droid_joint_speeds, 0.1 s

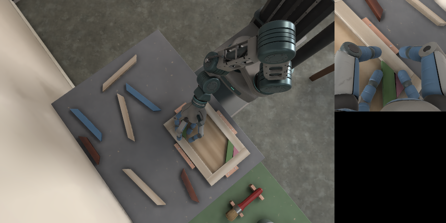R joints -76 119 17 137 -46 4 55, 497 120 901, 66 36 -66, 21 -93 -30, 53, tips 0 -36 157, 36 0 158, 0 36 158, -36 0 158. Torso joints 544. Base. Camera 609 138 1878, -11 -14 -98, -79 61 0

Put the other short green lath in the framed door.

[0.05, 0.02, 0.02, -0.04, -0.03, 0.06, -0.03, 0.67, 0.000, 0.000, 0.000, 0.000, 0.000, 0.000, 0.000, 0.000, 0.000, 0.000, 0.000, 0.000, 0.000, 0.000, 0.000, 0.00]
